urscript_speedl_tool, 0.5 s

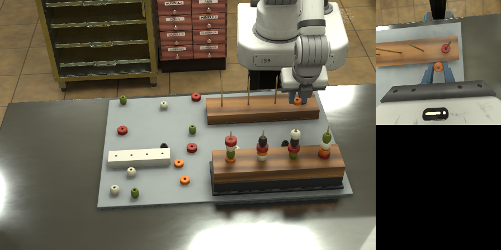R 257 931 1171, -1 93 37, 100 0 4, 24. Camera 1930, -3 65 76, 100 4 0

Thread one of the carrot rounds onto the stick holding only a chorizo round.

speedl(in_tool([0.080, 0.008, -0.092, 0.00, 0.00, 0.00]), a=5)
rq_move(228)
